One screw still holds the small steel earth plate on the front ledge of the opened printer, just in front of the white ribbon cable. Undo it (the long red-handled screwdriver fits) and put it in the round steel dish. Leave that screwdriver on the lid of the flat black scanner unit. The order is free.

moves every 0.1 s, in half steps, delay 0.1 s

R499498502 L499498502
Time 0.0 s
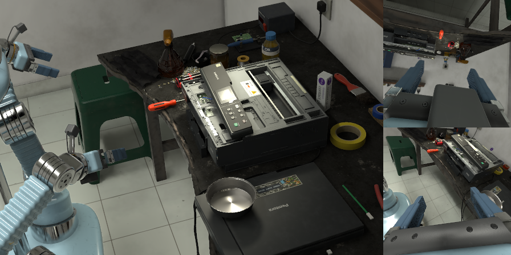C538 R426759554536552577590460484094e356770462 L369760674575557532463497593094e358750587

L499500502
L499508511495500502500e490496507
L502522523485498504500e476492518
L506540540476498509500e459488532
L513556552470498512500e447486548
L524570562466498517500e440484562
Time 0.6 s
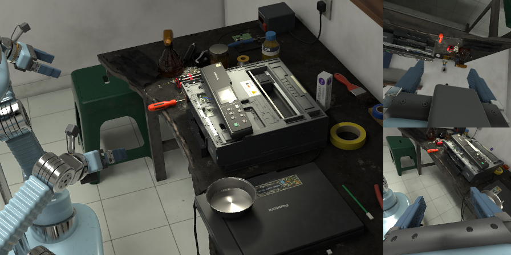C538 R426759554536552578590460484094e356770462 L370764678573562527462504592094e354749590

L539582569465498523500e437484579
L556590570469500529500e442486592
L577590567476504533500e450492602
L598586559487506533500e464496609
L619578549496508531500e480500610
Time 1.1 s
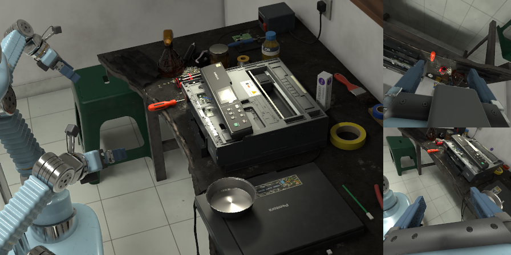C538 R426759554536552578590460484094e356770462 L381785694558581507459521589094e340746611

L638568536505510527500e497504605
L649554517511512518500e512508596
L655540499517514510500e525508584
L649526483518514504500e530508567
L634514472518514500500e533506553
